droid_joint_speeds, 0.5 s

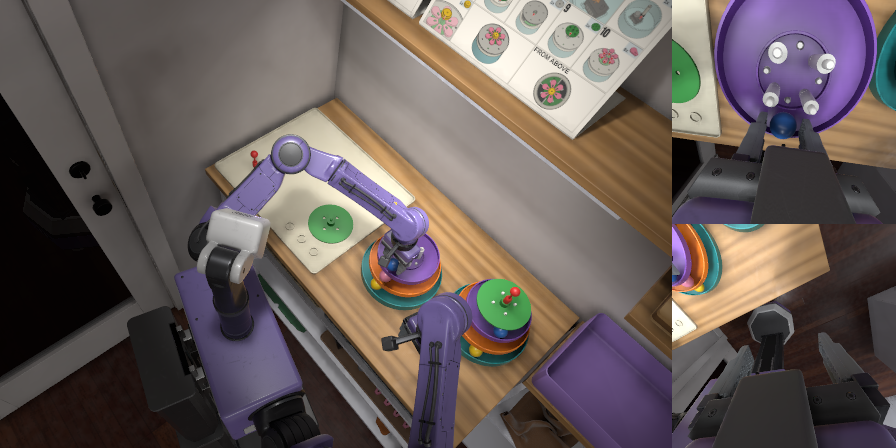R joints 152 52 68 109 2 -133 104, 371 -206 366, 0 0 -100, 0 -100 0, 94. L joints 126 21 52 90 -30 -84 91, 524 89 143, 0 0 -100, 26 -97 0, 46. Torso joints 741. Base. Camera 5 -383 1367, 29 45 -84, 90 -43 8

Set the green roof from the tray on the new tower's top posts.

[0.00, -0.01, 0.00, -0.01, 0.00, 0.00, 0.00, 0.00, 0.18, 0.32, -0.04, 0.21, 0.02, -0.14, -0.14, 0.51, -0.001, 0.000, 0.000, 0.000]
